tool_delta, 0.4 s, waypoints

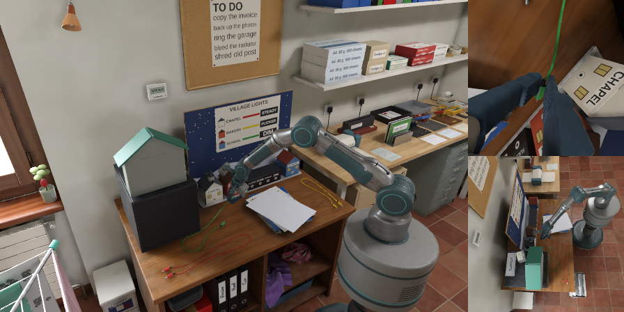R -29 1044 1343, -29 94 20, -76 -35 55, 9. Base. Camera 1106, 0 50 86, 100 1 0

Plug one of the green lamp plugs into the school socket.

R403494495500495511491 B500500500
